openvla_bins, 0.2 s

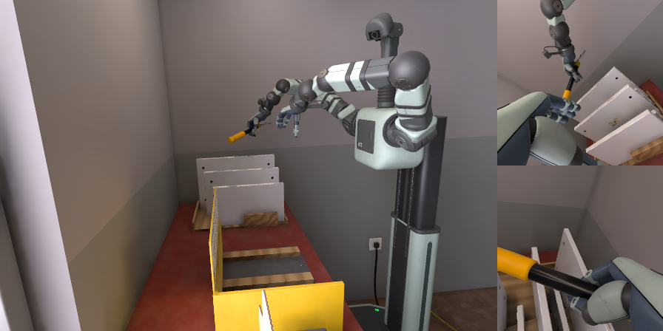R 16 -156 1416, -15 97 -21, -72 4 70, 0, tips 13 41 101, 18 45 104, 4 43 103, -10 39 100. L 153 -133 1082, -8 88 47, 37 47 -80, 81, tips 13 10 103, 18 -89 104, 3 -90 105, -11 -90 102. Base. Camera 576, -4 -97 -22

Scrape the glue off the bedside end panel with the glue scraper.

128 128 128 128 128 128 0 128 128 128 128 128 128 128 128 128 128 128 128 128 128 128 128 128 128 255 128 128 128 128 128 128 128 128 128 128 128 128 113 126 121
